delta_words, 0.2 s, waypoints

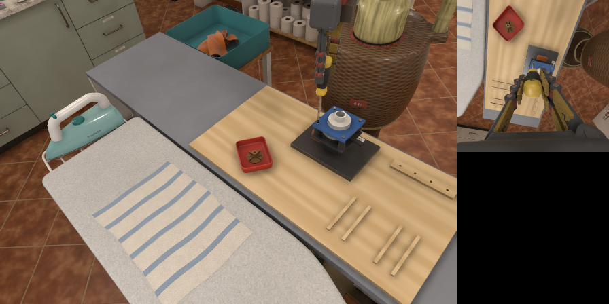R 164 459 631, 1 100 0, 48 0 88, 31. Camera 747, -9 75 66, 99 12 0

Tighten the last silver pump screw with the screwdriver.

R down 2 away 2 tipaway 1 cw 32 close 9
